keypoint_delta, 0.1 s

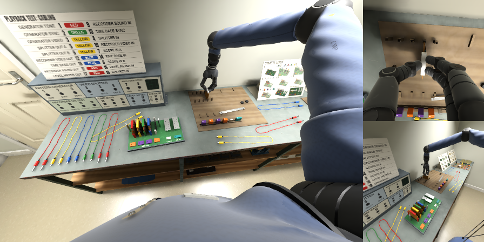R 212 620 812, 1 100 0, 99 0 14, 5, tips 0 -15 175, 15 13 178, -15 13 177. Base. Head -7 52. Camera 712, 0 79 61, 100 0 0

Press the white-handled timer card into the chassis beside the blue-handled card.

R500486500505500502495500500t500534479i500472485m500472485 B500500500
